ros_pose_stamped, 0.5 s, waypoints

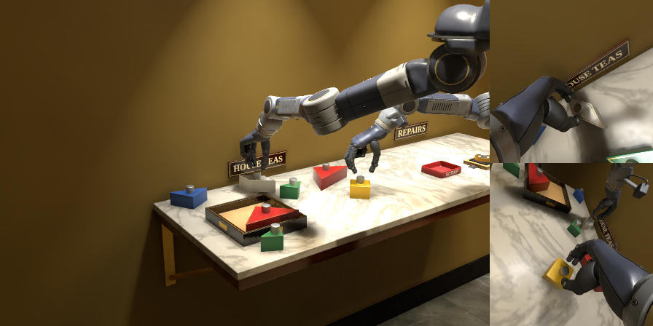R 440 -62 91, 0 0 -100, 76 65 0, 37, tips 15 21 124, 24 72 125, 6 73 125, -10 40 66, -21 39 60. L 720 115 87, 0 0 -100, -99 17 0, 35, tips 15 -22 124, 24 -72 126, 6 -72 125, -10 -40 66, -21 -39 60. Base. Camera -330 1290 615, 65 -69 -31, -73 -68 -1
right_pose: {position: {x: 0.4399, y: -0.0621, z: 0.0910}, orientation: {x: -0.418, y: -0.908, z: 0.000, w: 0.001}}
right_gripper: {position: 0.0366}
right_thumb: {thumb_x: 0.0151, thumb_y: 0.0211, thumb_z: 0.1243}
right_index: {index_x: 0.0239, index_y: 0.0723, index_z: 0.1252}
right_middle: {middle_x: 0.0060, middle_y: 0.0731, middle_z: 0.1254}
right_ring: {ring_x: -0.0099, ring_y: 0.0400, ring_z: 0.0657}
right_little: {little_x: -0.0213, little_y: 0.0392, little_z: 0.0596}
left_pose: {position: {x: 0.7200, y: 0.1149, z: 0.0865}, orientation: {x: -0.645, y: 0.764, z: 0.001, w: 0.002}}
left_gripper: {position: 0.0352}
left_thumb: {thumb_x: 0.0152, thumb_y: -0.0216, thumb_z: 0.1241}
left_index: {index_x: 0.0241, index_y: -0.0718, index_z: 0.1256}
left_middle: {middle_x: 0.0059, middle_y: -0.0719, middle_z: 0.1254}
left_ring: {ring_x: -0.0098, ring_y: -0.0402, ring_z: 0.0657}
left_little: {little_x: -0.0214, little_y: -0.0392, little_z: 0.0597}
base: {forward: 0.0000, left: 0.0000, turn_left: 0.000}

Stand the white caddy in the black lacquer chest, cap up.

right_pose: {position: {x: 0.4400, y: -0.0623, z: 0.0911}, orientation: {x: -0.418, y: -0.908, z: 0.000, w: 0.001}}
right_gripper: {position: 0.0365}
right_thumb: {thumb_x: 0.0151, thumb_y: 0.0205, thumb_z: 0.1244}
right_index: {index_x: 0.0239, index_y: 0.0724, index_z: 0.1252}
right_middle: {middle_x: 0.0060, middle_y: 0.0732, middle_z: 0.1254}
right_ring: {ring_x: -0.0100, ring_y: 0.0402, ring_z: 0.0659}
right_little: {little_x: -0.0208, little_y: 0.0394, little_z: 0.0595}
left_pose: {position: {x: 0.7216, y: 0.1146, z: 0.0621}, orientation: {x: -0.645, y: 0.764, z: 0.001, w: 0.002}}
left_gripper: {position: 0.0182}
left_thumb: {thumb_x: 0.0153, thumb_y: -0.0277, thumb_z: 0.1241}
left_index: {index_x: 0.0241, index_y: -0.0596, index_z: 0.1257}
left_middle: {middle_x: 0.0059, middle_y: -0.0617, middle_z: 0.1254}
left_ring: {ring_x: -0.0099, ring_y: -0.0405, ring_z: 0.0655}
left_little: {little_x: -0.0209, little_y: -0.0391, little_z: 0.0591}
base: {forward: -0.0001, left: 0.0001, turn_left: 0.000}
